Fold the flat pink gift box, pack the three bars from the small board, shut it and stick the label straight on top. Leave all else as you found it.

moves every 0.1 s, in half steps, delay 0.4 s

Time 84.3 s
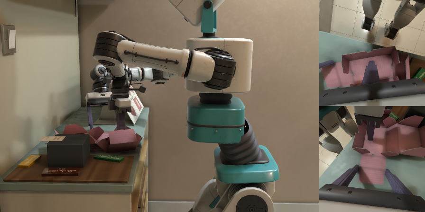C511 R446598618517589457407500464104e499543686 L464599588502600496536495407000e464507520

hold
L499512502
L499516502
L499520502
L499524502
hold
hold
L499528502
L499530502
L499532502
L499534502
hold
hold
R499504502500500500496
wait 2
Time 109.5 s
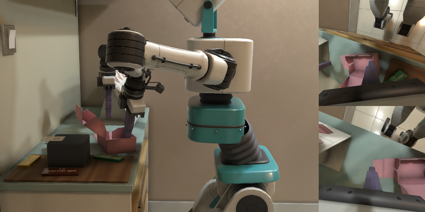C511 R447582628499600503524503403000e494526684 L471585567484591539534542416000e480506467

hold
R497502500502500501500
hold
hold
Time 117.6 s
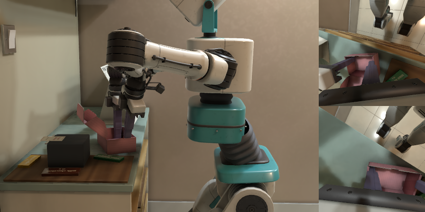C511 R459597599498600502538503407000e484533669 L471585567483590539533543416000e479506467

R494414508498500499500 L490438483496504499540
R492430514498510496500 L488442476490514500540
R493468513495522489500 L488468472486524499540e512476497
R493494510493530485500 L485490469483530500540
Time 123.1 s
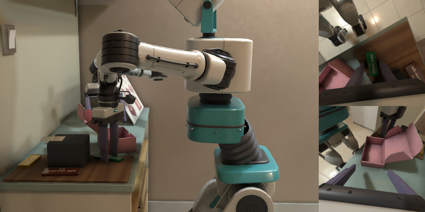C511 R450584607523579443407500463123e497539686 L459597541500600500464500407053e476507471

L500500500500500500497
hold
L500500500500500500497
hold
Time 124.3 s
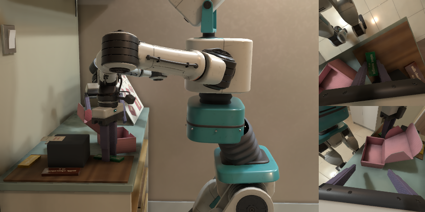C511 R450584607523579443407500463123e497539686 L459597541500600500464500407036e476507471

L500470500
L500438500
L500416500
L500410503500502500500
L501418516500508500500e506460512
L500438530500514500500
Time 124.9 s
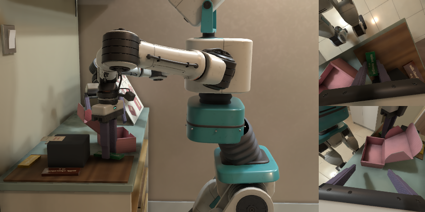C511 R450584607523579443407500463123e497539686 L459592541500600500464500407034e477506471

L500468544498524499500
L501494553500532500500
L502508556500534500500
L502508556500534500500
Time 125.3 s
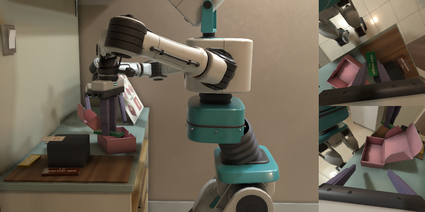C511 R450584607523579443407500463123e497538686 L459574543500600500461500408034e480498470

L500508557500534500500
L500508557502536501500e480500552
L502508556502536501500e482500551
L500506554500534500500e484502550
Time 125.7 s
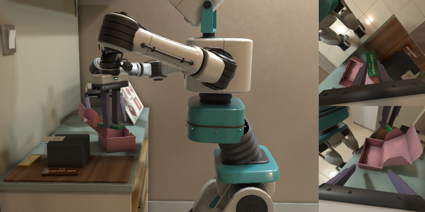C511 R450584607523579443407500463123e497538686 L460573553500600500443500418034e475496480

L500508554500534500500
L501512553502534501500
L502526551503530500500
L502544546501524498500
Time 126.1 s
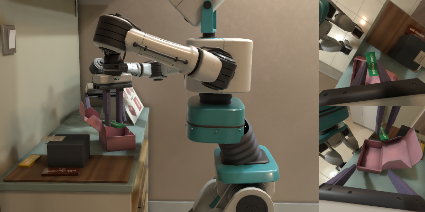C511 R450584607523579443407500463123e497539686 L460575567500600500421500439034e470497492

L499570529500514500500
L499584512
L502578501
L500562500502500501509e495524506
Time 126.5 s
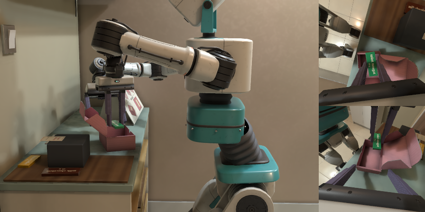C511 R450584607523579443407500463123e497538686 L460578577500600500410500457034e466499503

L500534500
hold
hold
hold
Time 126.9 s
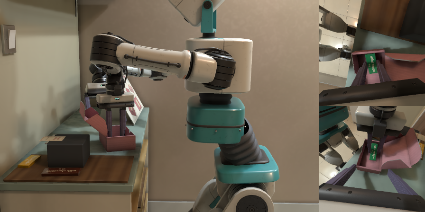C511 R450584607523579443407500463123e497539686 L460595581500600500407500463035e464508508

hold
L500456500
L500412500
L503396492500498500500
L510408483498496499500
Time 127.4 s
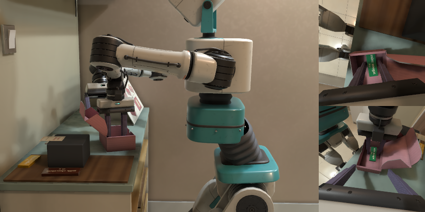C511 R450584607523579443407500463123e497539686 L460598581500600500407500463044e463509509

L513438475498484499500
L515470469500470500500
L519488464500464500500
L520496462500462500500e513482465
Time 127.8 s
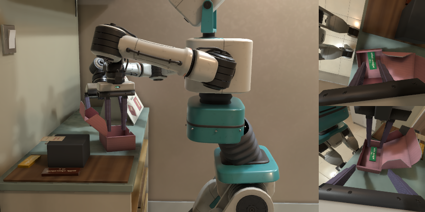C511 R450584607523579443407500463123e497539686 L461581580500600500408500462044e465502506

L520498462498462499500
L518498461498464499500
L518500461500464500500
L520500462500464500500
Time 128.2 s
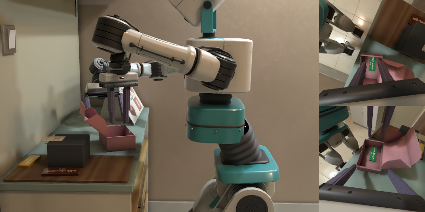C511 R450584607523579443407500463123e497539686 L464574573499600500418500443044e468497499

L520498462500464500500
L518498461500464497500
L515500459500464497500e521490461
L512500459500464500500
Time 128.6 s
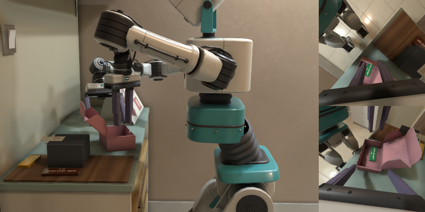C511 R450584607523579443407500463123e497539686 L469574564499600500437500422044e471494491

L509498460500462500500
L505498459498462499540
L499500457498464499540
L493500458500464500540
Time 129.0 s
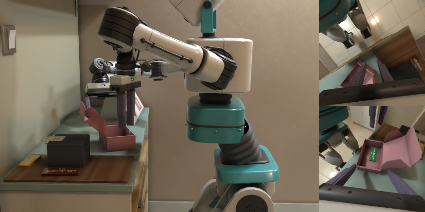C511 R450584607523579443407500463123e497539686 L472574555500600500461500408044e475493483

L485500459500464500540
L481500461498464499540
L476500465498464499540
L471500469499464502500e517500480
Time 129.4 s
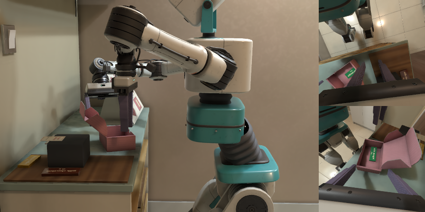C511 R450584607523579443407500463123e497539686 L473573546500600500488500401060e480493474

L470500470499464502500e515496486
L468498472500464500500
L466500475500464500500
L466500475500464500500
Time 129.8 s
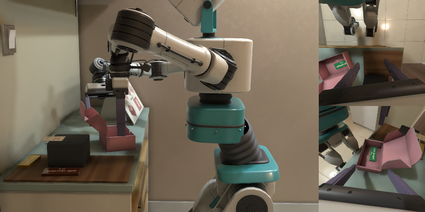C511 R450584607523579443407500463123e497539686 L468573538500600500516500401105e484495466

L466500475500464500500
L464500474499462502500
L464500474499464502500
L466500475500464500500
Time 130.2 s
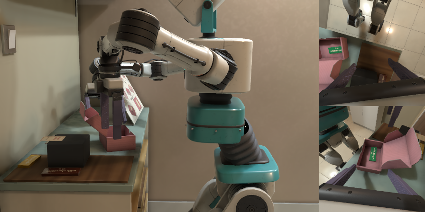C511 R450584607523579443407500463123e497539686 L462573533500600500540500408124e487495463

L466500475500464500500
L466500475499464502500e503496500
L466500475499464502500e503494500
L466500475500464500500
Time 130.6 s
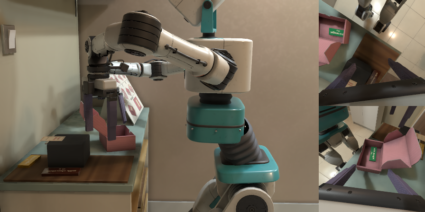C511 R450584607523579443407500463123e497539686 L454573528500600500564500423124e488496461

L464500474500464500500
L464500474500464500500
L466500475499464502500
L466500475499462502500
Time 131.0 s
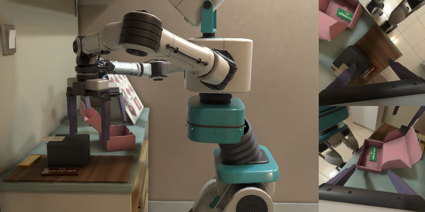C511 R450584607523579443407500463123e497538686 L446573522500600500584500446124e489496461

L466500475499464502500
L466500475500464500500
L466500475500464500500
L468500476500466500500e494496508
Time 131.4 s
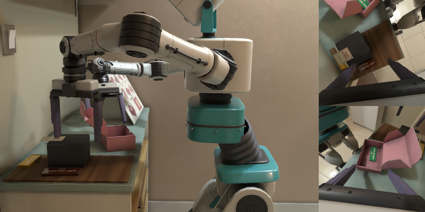C511 R450584607523579443407500463123e497538686 L438573516500600500596500472124e488497461

L481500486499480502500e498494506
Le502496501
hold
L498500499500500500500
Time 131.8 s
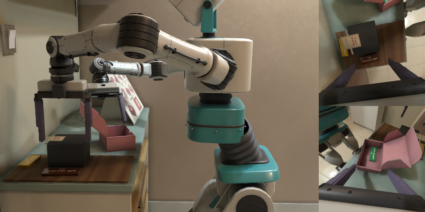C511 R450584607523579443407500463123e497538686 L431573510501600500600499500124e487498462

hold
L500500500
L502506501
L497536500500498500500
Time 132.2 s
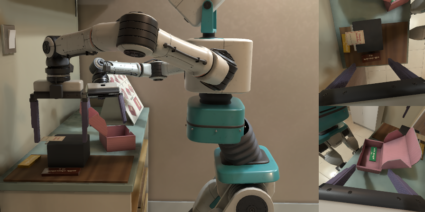C511 R450584607523579443407500463123e497539686 L429573509500600500600500505124e487497462

L494570501500496500500
L494586501
L499580502
L500566500
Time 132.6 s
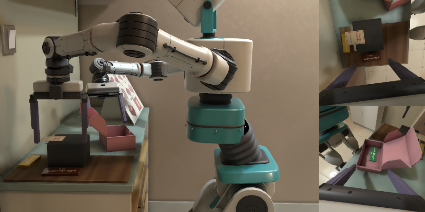C511 R450584607523579443407500463123e497539686 L429575509500600500600500506124e487497462

L500548500e493514503
L500526500e496506502
hold
L500500500
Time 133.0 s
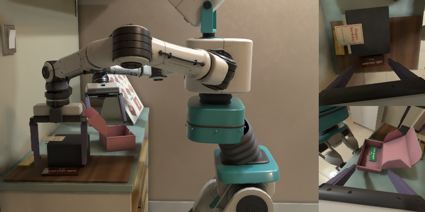C511 R450584607523579443407500463123e497539686 L428592510501600500600500507124e484504463

L500498500500500500497
hold
L500500500
hold
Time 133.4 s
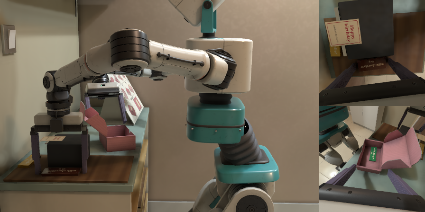C511 R450584607523579443407500463123e497538686 L428597509500600500600500507124e483506464

L500500500500500500497
hold
L500500500500500500497
hold
L500500500500500500497
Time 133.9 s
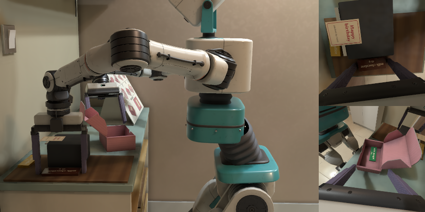C511 R450584607523579443407500463123e497539686 L428597509500600500600500507118e483506464

hold
L500500500500500500497
hold
L500500500500500500497
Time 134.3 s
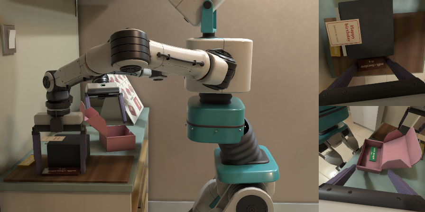C511 R450584607523579443407500463123e497539686 L428597509500600500600500507112e483506464

hold
L500500500500500500497
hold
hold
